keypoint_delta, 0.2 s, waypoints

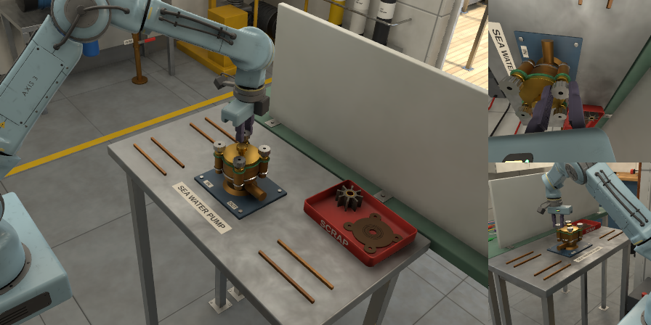R 32 599 913, 0 100 0, 55 0 84, 25. Base. Camera 717, 3 60 80, 100 -4 0

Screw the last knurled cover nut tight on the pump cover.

R503501495495500521508500479 B500500500
